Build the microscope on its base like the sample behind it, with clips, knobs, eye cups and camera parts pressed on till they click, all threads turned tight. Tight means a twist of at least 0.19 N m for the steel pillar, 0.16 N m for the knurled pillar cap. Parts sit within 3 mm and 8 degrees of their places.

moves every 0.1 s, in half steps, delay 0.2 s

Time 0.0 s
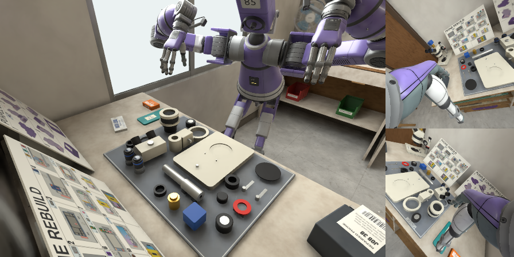C533 R483566462500600500451500413096t515488623i521606624m504606625r487607622e457550540 L583548394500600500549500587096t515512623i521394624m504394625r487393622e657542427

hold
B501501499
B504505496
B508511491
B513517487
B517521483
B520525479
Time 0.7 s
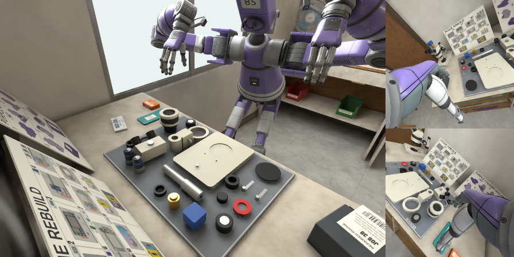C533 R483566461500600500449500414096t515488623i521606624m504606625r487607622e459550539 L582548391500600500551500586096t515512623i521394624m504394625r487393622e656542420

B522528476
B525532474
B527533473
B529535471
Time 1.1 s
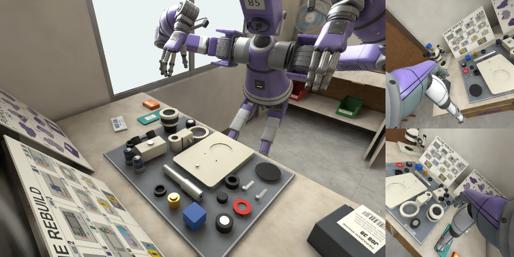C533 R484566454500600500444500417096t515488623i521606624m504606625r487607622e465550533 L577548378500600500556500583096t515512623i521394624m504394625r487393622e653542401

B529536470
B528535471
B527534471
B526532473
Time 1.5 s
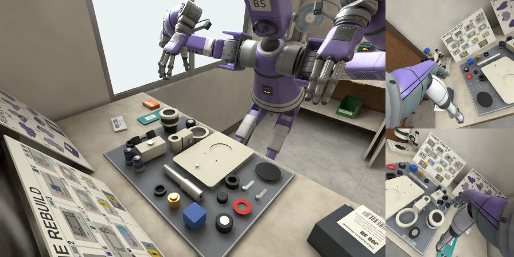C533 R484566445500600500437500423096t515488623i521606624m504606625r487607622e472550526 L571548361500600500563500577096t515512623i521394624m504394625r487393622e648542377

B524530475
B521526478
B518522481
B514518486
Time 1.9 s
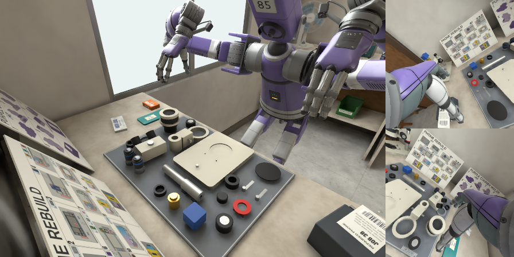C533 R483566437500600500431500428096t515488623i521606624m504606625r487607622e478550519 L563548346500600500569500572096t515512623i521394624m504394625r487393622e642542357

B510513489
B506507494
hold
hold
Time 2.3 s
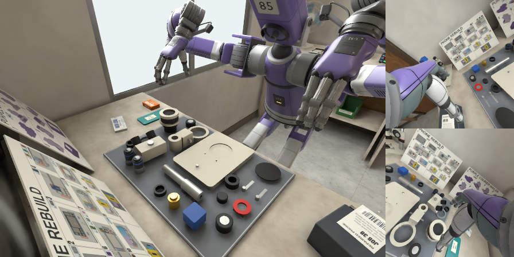C533 R483566433500600500428500431096t515488623i521606624m504606625r487607622e480550515 L559548339500600500572500569096t515512623i521394624m504394625r487393622e638542348

hold
hold
hold
hold
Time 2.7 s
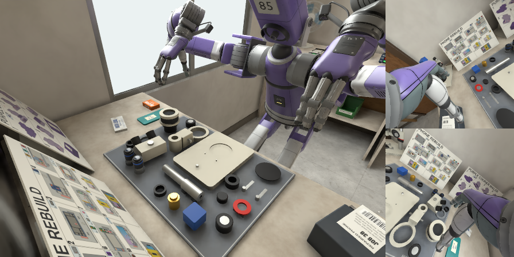C533 R482566433500600500428500431096t515488623i521606624m504606625r487607622e480550515 L558548339500600500572500569096t515512623i521394624m504394625r487393622e638542349

hold
R500498500 L500498500
R502486501e496504490 L502486501e488508493
R502470501e494500483 L501468503e475504488
R500456500e495488481 L499456502500500500500e468494489
R500448500499500502500e497478480 L500450500e468484494
